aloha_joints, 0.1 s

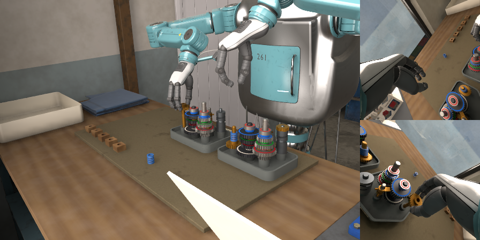R joints 87 46 -89 132 43 -81 77, 447 -124 923, 0 0 -100, 98 21 0, 33, tips 15 21 124, 24 69 126, 7 68 125. L joints 101 49 -76 120 70 -79 52, 498 150 1054, 0 0 -100, -94 34 0, 16, tips 15 -31 124, 24 -62 125, 6 -62 125. Torso joints 270. Base. Camera 1048 652 1227, -57 -75 -34, -78 62 -6
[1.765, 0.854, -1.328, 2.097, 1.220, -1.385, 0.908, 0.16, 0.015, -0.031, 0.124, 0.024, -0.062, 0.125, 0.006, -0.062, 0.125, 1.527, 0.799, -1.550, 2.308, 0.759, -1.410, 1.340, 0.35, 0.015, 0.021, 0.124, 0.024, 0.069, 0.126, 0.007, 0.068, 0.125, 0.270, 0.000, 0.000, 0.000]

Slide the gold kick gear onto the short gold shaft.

[1.765, 0.854, -1.328, 2.098, 1.220, -1.385, 0.909, 0.16, 0.015, -0.031, 0.124, 0.024, -0.062, 0.125, 0.006, -0.062, 0.125, 1.516, 0.798, -1.557, 2.304, 0.743, -1.404, 1.343, 0.19, 0.016, 0.035, 0.122, 0.023, 0.061, 0.124, 0.006, 0.062, 0.123, 0.270, 0.000, 0.000, 0.000]
